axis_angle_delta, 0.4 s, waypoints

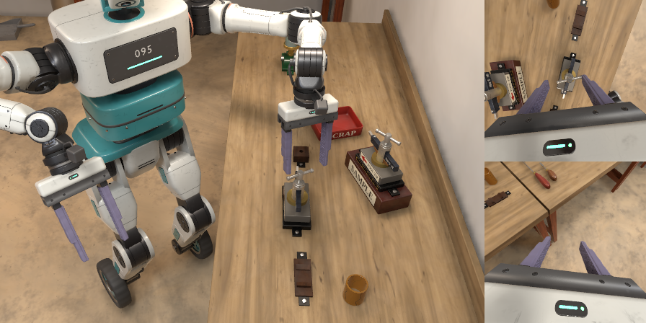R 519 -318 174, 59 0 -81, 0 -100 0, 75. L 579 178 160, 16 -7 -99, -31 -95 2, 84. Base. Camera 1167 -469 979, -57 44 -69, 61 80 1

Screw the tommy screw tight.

right position: 0.0 0.0 0.0
left position: 0.4 3.8 0.1; rotation: -0.36 -0.82 -0.44 26.5
base: 0.0 0.0 0.0
